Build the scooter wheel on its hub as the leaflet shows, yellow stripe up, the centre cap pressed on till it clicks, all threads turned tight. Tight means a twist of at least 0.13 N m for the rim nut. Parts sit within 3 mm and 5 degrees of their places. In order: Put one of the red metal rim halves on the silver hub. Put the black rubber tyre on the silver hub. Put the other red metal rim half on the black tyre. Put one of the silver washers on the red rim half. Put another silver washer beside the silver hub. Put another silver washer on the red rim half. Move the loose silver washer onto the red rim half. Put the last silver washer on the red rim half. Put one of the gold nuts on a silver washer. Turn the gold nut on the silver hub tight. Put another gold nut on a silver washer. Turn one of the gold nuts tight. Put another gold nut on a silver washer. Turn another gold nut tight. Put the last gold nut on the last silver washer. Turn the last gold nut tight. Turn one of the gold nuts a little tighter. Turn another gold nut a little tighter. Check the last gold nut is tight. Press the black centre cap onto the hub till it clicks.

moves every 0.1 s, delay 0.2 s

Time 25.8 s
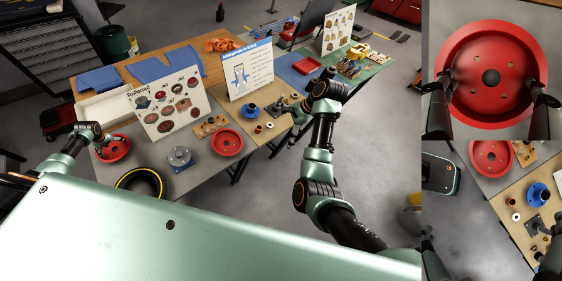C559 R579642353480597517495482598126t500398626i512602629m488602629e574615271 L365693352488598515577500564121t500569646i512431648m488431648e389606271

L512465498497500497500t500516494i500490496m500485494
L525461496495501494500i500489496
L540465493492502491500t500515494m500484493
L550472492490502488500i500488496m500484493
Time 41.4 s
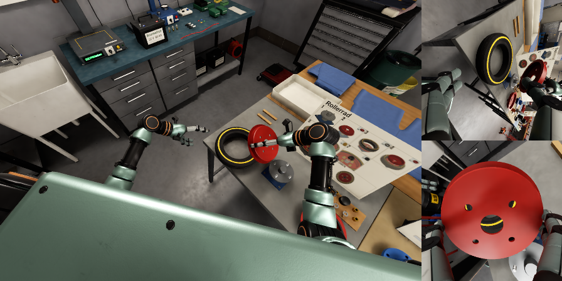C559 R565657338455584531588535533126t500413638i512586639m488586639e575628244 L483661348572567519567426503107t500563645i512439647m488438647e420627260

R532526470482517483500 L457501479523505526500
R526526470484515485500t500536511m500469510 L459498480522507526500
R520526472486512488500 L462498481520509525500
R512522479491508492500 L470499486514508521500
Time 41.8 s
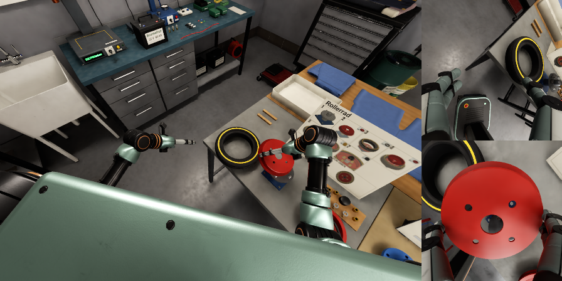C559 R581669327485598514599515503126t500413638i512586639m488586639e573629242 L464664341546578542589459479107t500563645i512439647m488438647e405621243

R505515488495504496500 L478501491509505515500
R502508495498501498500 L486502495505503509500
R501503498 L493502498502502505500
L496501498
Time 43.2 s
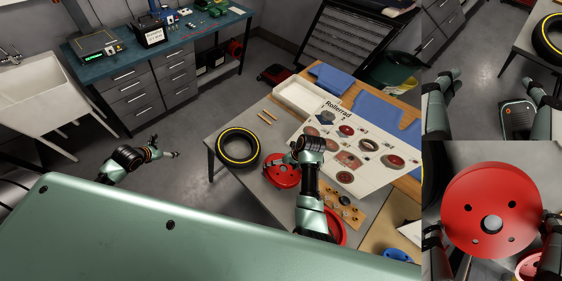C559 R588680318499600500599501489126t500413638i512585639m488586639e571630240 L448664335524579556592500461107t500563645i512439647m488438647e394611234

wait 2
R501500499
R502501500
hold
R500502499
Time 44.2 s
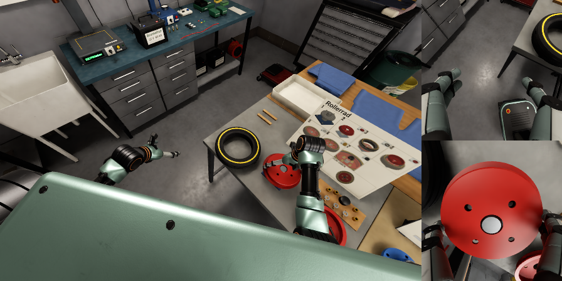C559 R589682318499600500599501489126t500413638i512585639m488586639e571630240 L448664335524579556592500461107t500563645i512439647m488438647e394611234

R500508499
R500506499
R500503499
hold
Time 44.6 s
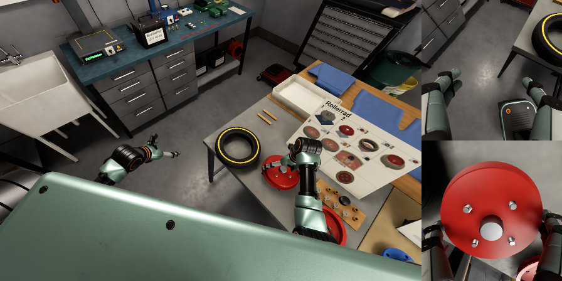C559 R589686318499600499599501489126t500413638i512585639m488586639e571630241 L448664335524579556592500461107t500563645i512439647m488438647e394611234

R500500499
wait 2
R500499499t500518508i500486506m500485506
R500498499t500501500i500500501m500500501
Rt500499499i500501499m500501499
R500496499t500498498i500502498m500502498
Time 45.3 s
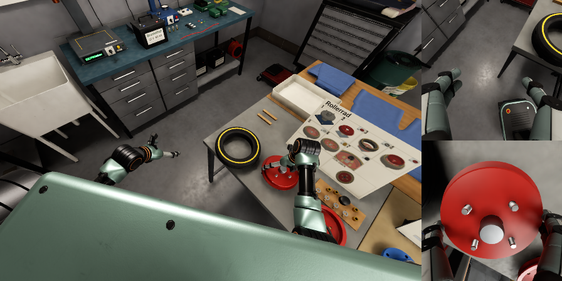C559 R589687318500600500599500489126t500413638i512586639m488586639e570630241 L448664335524579556592500461107t500563645i512439647m488438647e394612234

R501491499t500497497i500503497m500503497
R500486499t500491492i500509494m500509494
R500482499t500488490i500514492m500514492
R500481499t500491493i500509495m500509495
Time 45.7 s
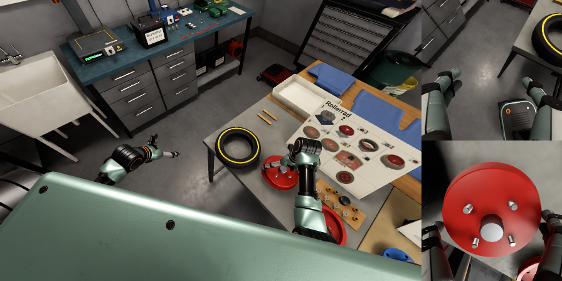C559 R589686318499600500599501489126t500410636i512588637m488588637e571630241 L448664335524579556592500461107t500563645i512439647m488438647e394612234

R501487499i500504497
hold
R500498499
Rt500501500
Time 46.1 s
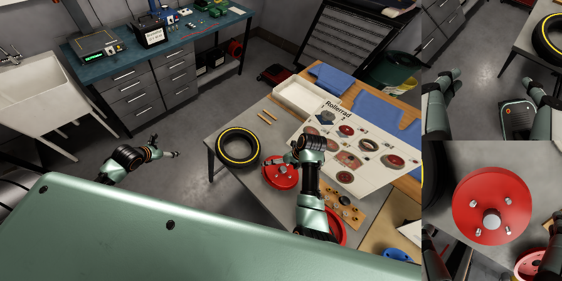C559 R589679318499600500599500489126t500400627i512600631m488600631e571629241 L448664335524579556592500461107t500563645i512439647m488438647e394612234

R499499500501499500500t500504504i500495503m500496502
R497495504501493501500t500512510i500487508m500488507
R495491509501485502500i500487509m500488508
R491490517503471504500t500513510i500489508m500489508
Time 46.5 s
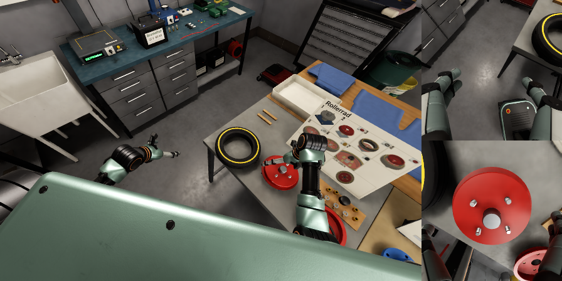C559 R589679318499600500599501490126t500400628i512598632m488599631e571629241 L448664335524579556592500461107t500563645i512439647m488438647e394612234

R487491522504459505500t500512509i500488508m500488508
R485491523505453505500t500512508i500486507m500486508
R485492522507453505500t500513506i500486505m500485506
R486493520508453504500t500513503i500487503m500487504
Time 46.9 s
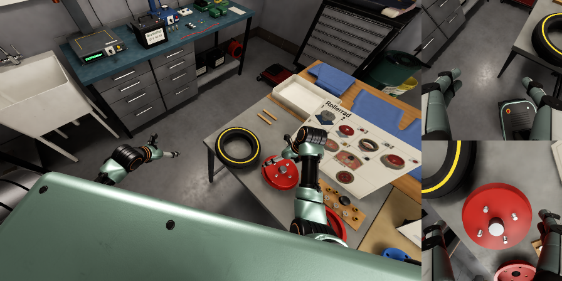C559 R584675325494600502595505531126t500415640i512584641m488585640e570628247 L448664335524579556592500461107t500563645i512439647m488438647e394612234

R486493518509453504500t500509501i500489501m500490501
R487494516509454504500t500504500i500487500m500487500
R488495516510453503500i500488500m500488500
R489497515511454502500t500504500i500488500m500488500
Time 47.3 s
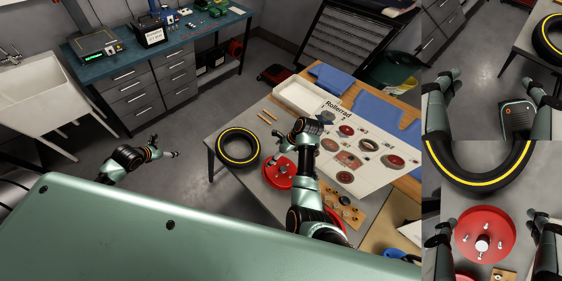C559 R577672336483598505542502591118t500431645i512565647m488567647e569625257 L448664335524579556592500461107t500563645i512439647m488438647e394611234

R488497514512454503500t500510500i500488500m500488500
R488497512513454502500t500511500i500488500m500488500
R489499511514455502500t500511500i500490500m500488500
R490501510515455502500t500509500i500495500m500495500
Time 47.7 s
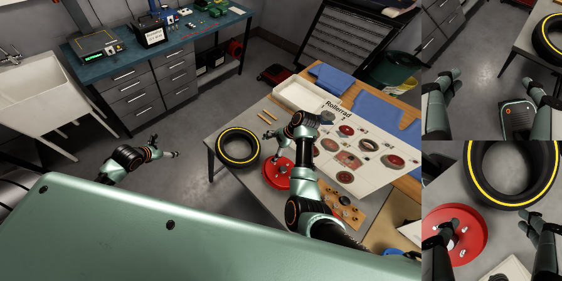C559 R572671342475597506482489598101t500435646i512552647m488554647e569623261 L448664335524579556592500461107t500563645i512439647m488438647e394611234

R491502508515456502500t500509500i500497500m500495500
R492505506515460501500t500509500i500498500
R494508505513466501500i500499500m500499500
R496509503509476500500t500507500i500492500m500492500
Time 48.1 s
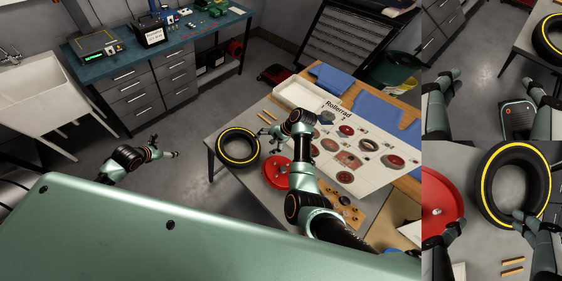C559 R567671347467594508426470560080t500447646i512544647m488544647e569620265 L448664335524579556592500461107t500563645i512439647m488438647e394611234

R498509501506486500500t500501500i500499500m500499500
R499507499503493500500
R500504498t500502500i500503500m500503500
R500500499501500500500
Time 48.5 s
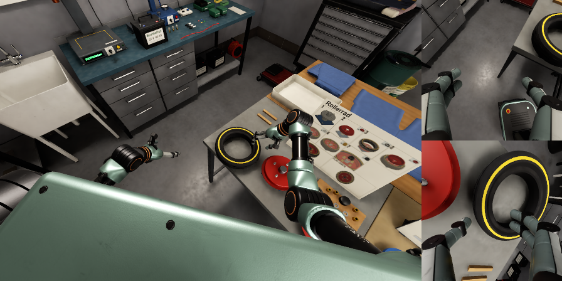C559 R564675349464593508410463523067t500455646i512539647m488539647e569620266 L448664335524579556592500461107t500563645i512439647m488438647e394611233

hold
R501499498
hold
R501501499
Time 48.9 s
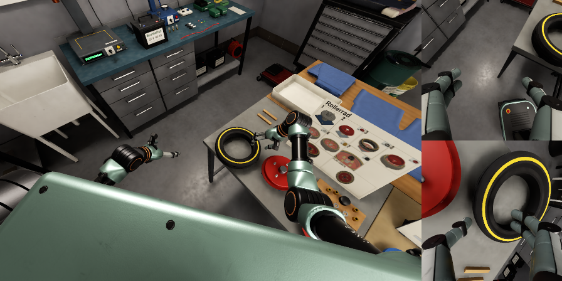C559 R564677349463593508410463520068t500456646i512542647m488542647e569620266 L448664335524579556592500461107t500563645i512439647m488438647e394611234

R500508499
R500516499
R500523499
R501527499
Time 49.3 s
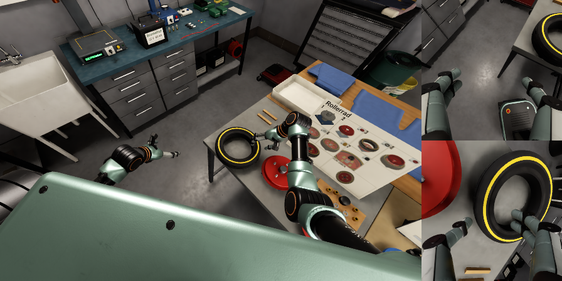C559 R564678349464593508410463521068t500457646i512542647m488542647e569620266 L448664335524579556592500461107t500563645i512439647m488438647e394611234

R501525499
R500519499
R500512499
R500507498
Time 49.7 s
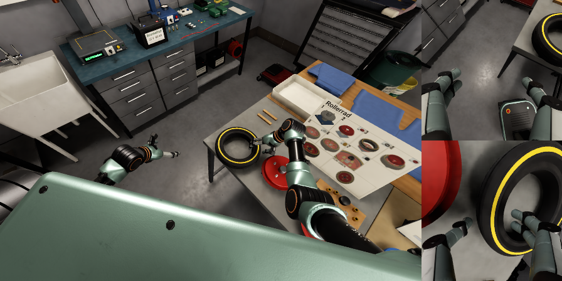C559 R564691349463593508410462521068t500457646i512542647m488542647e569618268 L448664335524579556592500461107t500563645i512439647m488438647e394611233

hold
hold
R500500499
hold
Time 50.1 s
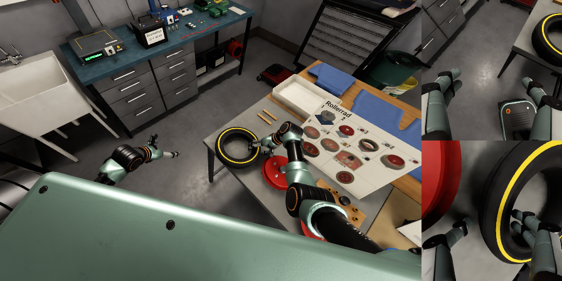C559 R564693349464593508410463521068t500457646i512542647m488542647e570618269 L448664335524579556592500461107t500563645i512439647m488438647e394611234

hold
Rt500504500i500496500m500496500
Rt500505500i500495500m500495500
Rt500505500i500495500m500495500
Rt500505500i500495500m500495500
Rt500505500i500495500m500495500
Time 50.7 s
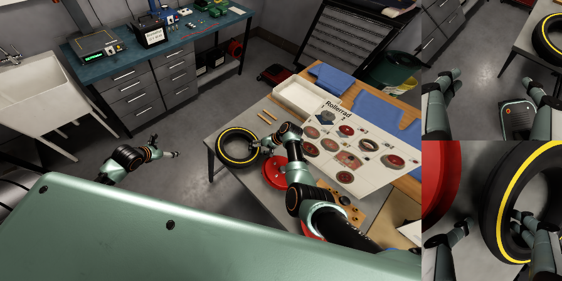C559 R564694349464593508410463521061t500461646i512538647m488538647e570618269 L448664335524579556592500461107t500563645i512439647m488438647e394611234

Rt500505500i500495500m500495500
Rt500505500i500495500m500495500
Rt500505500i500495500m500495500
Rt500505500i500495500m500495500
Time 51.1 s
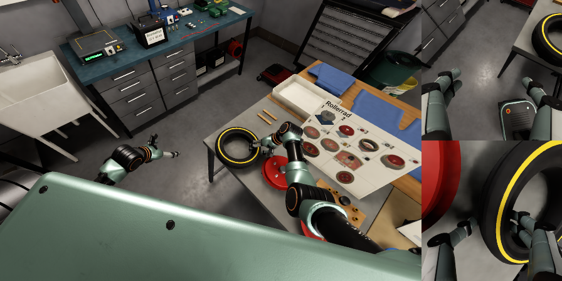C559 R564694349464593508410463521049t500467646i512533647m488533647e570618269 L448664335524579556592500461107t500563645i512439647m488438647e394611234

Rt500506498i500495499m500495499
Rt500520494i500485496m500485496
Rt500532487i500475492m500476492
Rt500535485i500473491m500473491
Ri500472491m500472491
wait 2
R501493498501500502500i500472491
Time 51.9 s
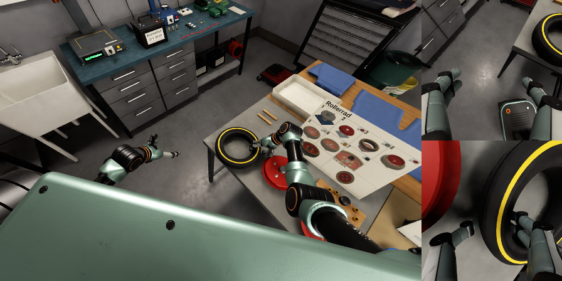C559 R564694348464593508409463521042t500471645i512530646m488530646e569618268 L448664335524579556592500461107t500563645i512439647m488438647e394611233

R501488498501500505500
R502478500502500508500
R503469500503500510500
R511459498503502510500t500531487i500468488m500469488
R522452493503503508500
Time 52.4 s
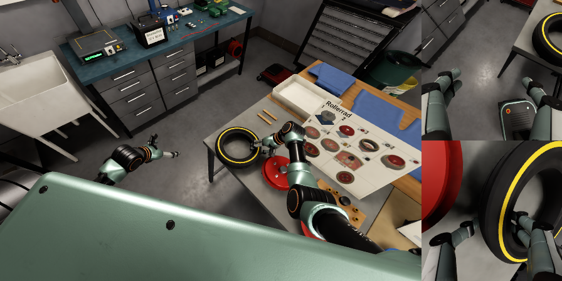C559 R565690348460591509411459520043t500472644i512532648m488532647e571619267 L448664335524579556592500461107t500563645i512439647m488438647e393611233

R533457485503503507500
R540467477502502506500
R543477471
R544482467
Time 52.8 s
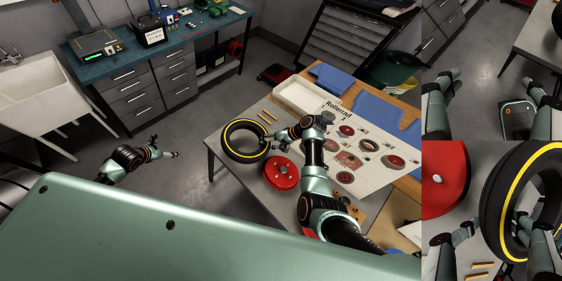C559 R574673345454588513415452522043t500472644i512532648m488532647e579620260 L448664335524579556592500461107t500563645i512439647m488438647e394611233

R542488464501499504500 L500499498
R540492463501498503500
R539496462501498502500
R537500462500498502500
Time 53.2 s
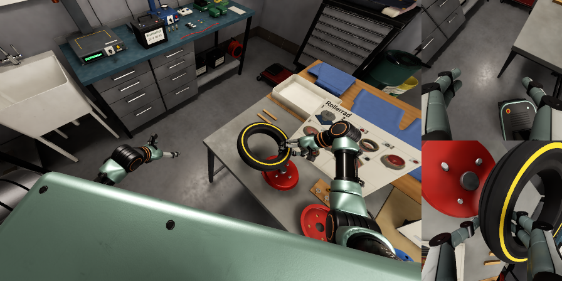C559 R595666330453587513416451522043t500472644i512532648m488532647e598619245 L448664335524579556592500461107t500563645i512439647m488438647e393611233

R533504466500498502500
R528507472500498501500
R518508481
R508507490
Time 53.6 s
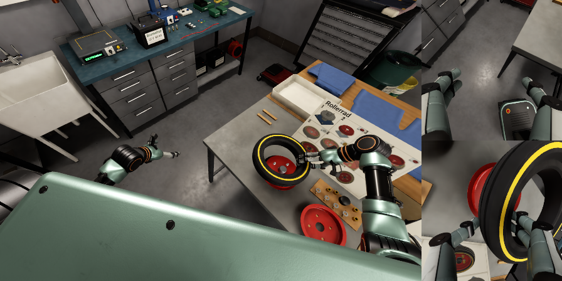C559 R609668317455588511414453520043t500472644i512532648m488532647e607616235 L448664335524579556592500461107t500563645i512439647m488438647e393611233

R502503495500500503500
R500499498
Rt500531489
R499496499501500505500
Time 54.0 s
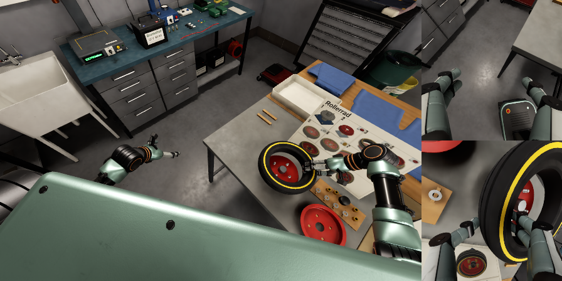C559 R615672311456589510413455520043t500472644i512532648m488532647e609614232 L448664335524579556592500461107t500563645i512439647m488438647e393611233

R499496498
R499496498502500505500
hold
hold
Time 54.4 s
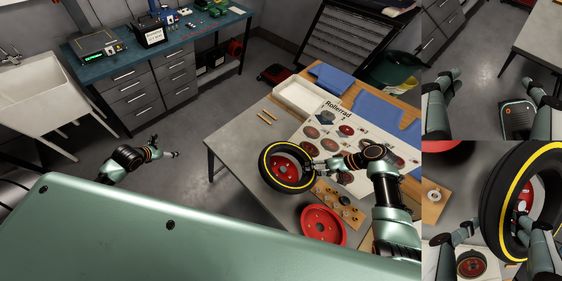C559 R615673311455589510414454520043t500472644i512532648m488531647e609614232 L448664335524579556592500461107t500563645i512439647m488438647e393611233

R499496499501500504500
hold
R498498499
R498503498
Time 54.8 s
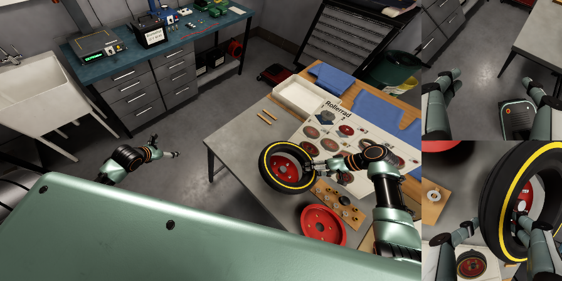C559 R615673311454588511414453520043t500472644i512531648m488531647e610614232 L448664335524579556592500461107t500563645i512439647m488438647e393611233

R498507497500500503500
R498508497500500502500
R498507498
R498508498
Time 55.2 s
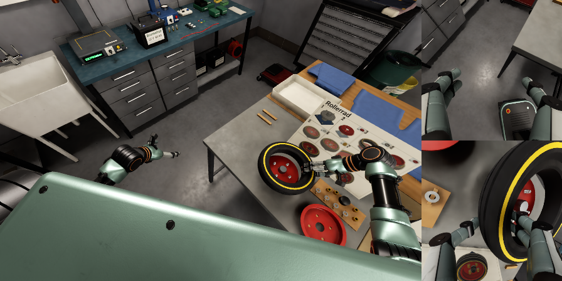C559 R614675311454588510414453520043t500472644i512531648m488531647e608615233 L448664335524579556592500461107t500563645i512439647m488438647e393611233

R499508499
R499508499
R499506499
R499503498
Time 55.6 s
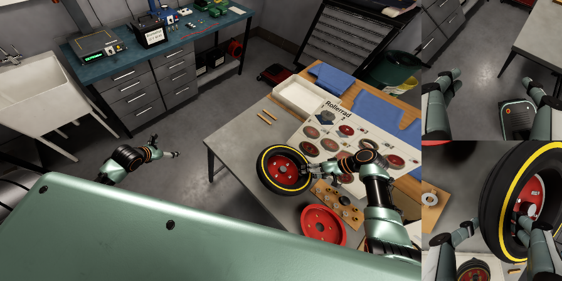C559 R614681311455589510414454520043t500472644i512531648m488531647e607616234 L448664335524579556592500461107t500563645i512439647m488438647e393611233

R499500499
R499500499
R500500498
R500499498
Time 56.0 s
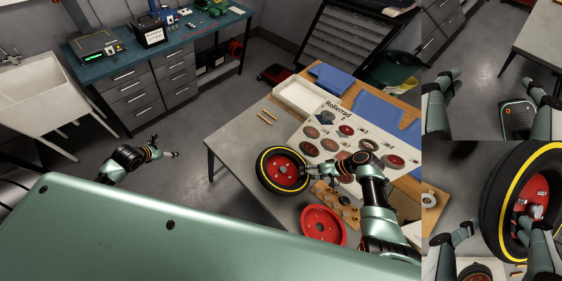C559 R614684311455589510414454520043t500471644i512531648m488531647e605617235 L448664335524579556592500461107t500563645i512439647m488438647e393611233

R499499499
R500499499
hold
hold
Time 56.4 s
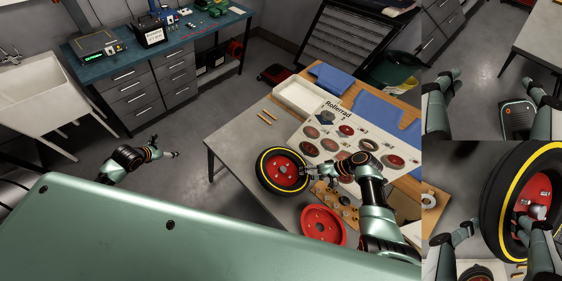C559 R614686311455589510414454520043t500472644i512531648m488531647e605617236 L448664335524579556592500461107t500563645i512439647m488438647e393611233

hold
hold
R499501499500500499500t500516496i500483495m500484495
R499500499t500499500i500499500m500499500
R499500498t500498500i500501500m500501500
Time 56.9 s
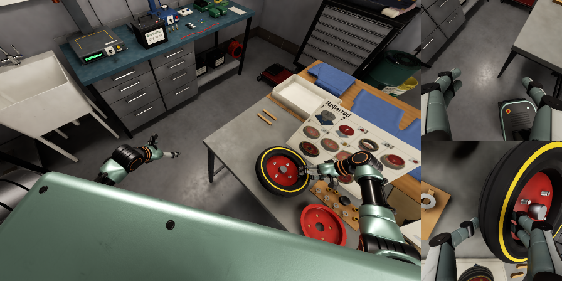C559 R615686311454588510414453520043t500472644i512531648m488531647e605617236 L448664335524579556592500461107t500563645i512439647m488438647e394612234

R499499498t500497500i500502500m500502500
Rt500497501i500504500m500504500
R500496498t500492500i500508499m500507499
R500488498t500481501i500515499m500515499
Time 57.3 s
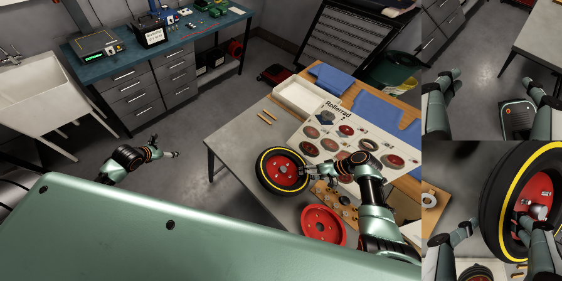C559 R614686311456589510413455520048t500469644i512534648m488533648e605617236 L448664335524579556592500461107t500563645i512439647m488438647e394612234

R500479497500500500500t500475500i500520499m500520499
R504472489498498496500t500473500i500524499m500525499
R510471478497495491500t500479501i500524499m500521500
R514484464496490486500m500517500
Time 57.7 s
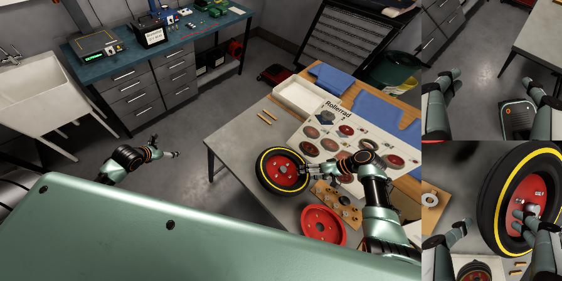C559 R615681311455589510413454520078t500452645i512547647m488546647e607616234 L448664335524579556592500461107t500563645i512439647m488438647e394612234

R515501451494485482500t500492501m500509500
R513509445493480481500t500494500
R509509444493476482500t500497499
R503509443492473484500
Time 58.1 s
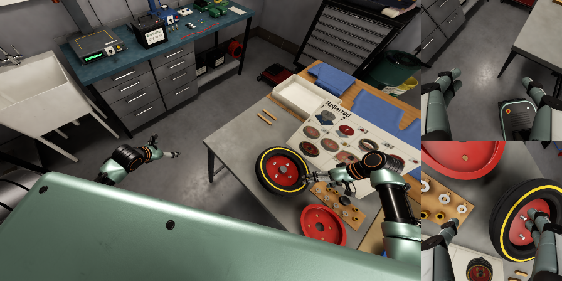C559 R621675296474597499404474509122t500431646i512570646m488570647e612613221 L448664335524579556592500461107t500563645i512439647m488438647e393612234

R498508444491471486500
R494508451491473490500
R492509458492477494500
R493510471494484497500
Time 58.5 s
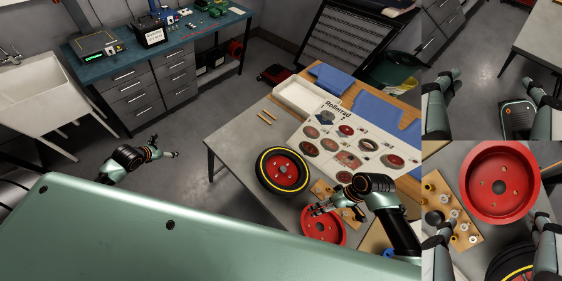C559 R624679271503599483404498471126t500428645i512571646m488571647e613608203 L448664335524579556592500461107t500563645i512439647m488438647e394612234

R496509485497491499500
R498506494498496500500
R499503498
hold
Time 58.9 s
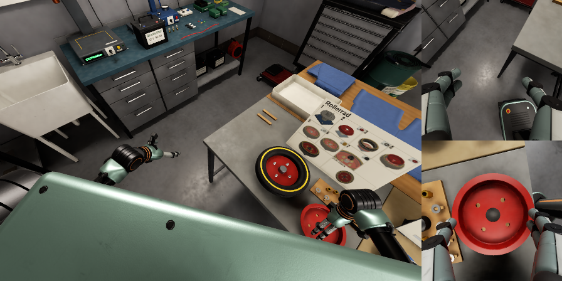C559 R622683258514596477415500447126t500428645i512571646m488571647e610608195 L448664335524579556592500461107t500563645i512439647m488438647e394612234

hold
hold
hold
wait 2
R499500500
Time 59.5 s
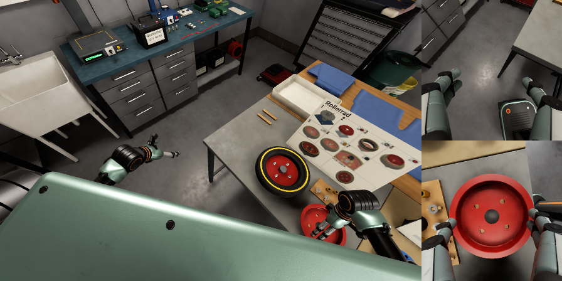C559 R621684258514596476415499447126t500428645i512571646m488571647e609609195 L448664335524579556592500461107t500563645i512439647m488438647e394612234

hold
hold
hold
hold
Rt500499500i500501500m500501500
Rt500498500i500502500m500502500
Rt500497500i500503500m500503500
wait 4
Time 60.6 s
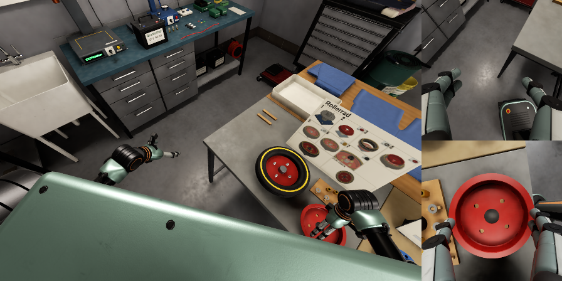C559 R621684258514596476415499447126t500425645i512574646m488574647e608609195 L448664335524579556592500461107t500563645i512439647m488438647e394612234

hold
R500500499t500509500i500491500m500492500
R500501499t500511502i500495501m500495501
R500503499t500516504i500488503m500489503
R500504500t500502500i500496500m500497500
R499506500
R499509500t500496497i500500498m500501498
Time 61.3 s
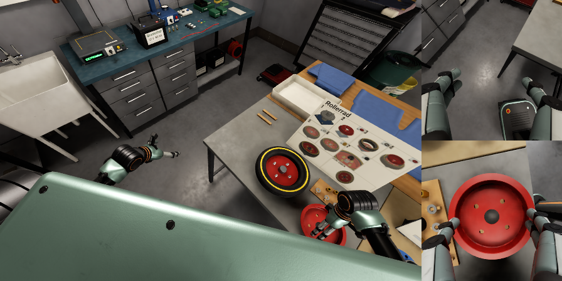C559 R621685258514596476415499447115t500435647i512567647m488568648e608609195 L448664335524579556592500461107t500563645i512439647m488438647e394612234

R500511500t500500499i500499499m500499499
R500512499t500502499m500498499
R500511499t500509502i500492501m500494501
R499508499t500522502i500482502m500484502
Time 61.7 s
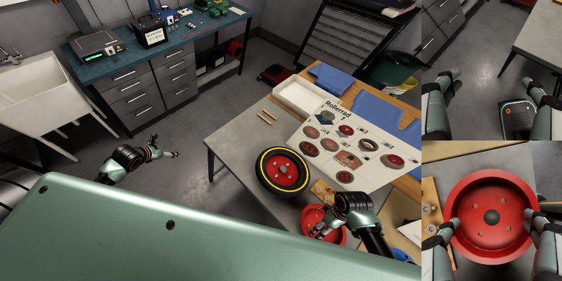C559 R621689258514596476415499447112t500435646i512563647m488565647e605612196 L448664335524579556592500461107t500563645i512439647m488438647e394612234

R499504499t500503501i500497501m500497501
Rt500493498i500506499m500503499
Rm500506498
Rm500506498
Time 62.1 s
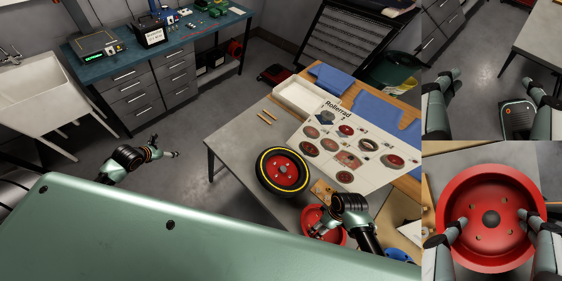C559 R621693258514596476415499447088t500449648i512551648m488557648e602614196 L448664335524579556592500461107t500563645i512439647m488438647e394612234

Rm500505498
Rm500501500
Rt500494500i500506500m500505500
Rt500490500i500511500m500509501
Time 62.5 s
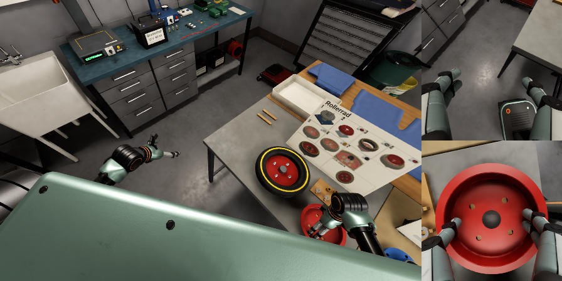C559 R621693258514596476415499447108t500437645i512561647m488563646e602614196 L448664335524579556592500461107t500563645i512439647m488438647e394612234

Ri500510500
Rt500495500m500506500
Rt500495499i500505499m500505499
Rt500494498m500506498
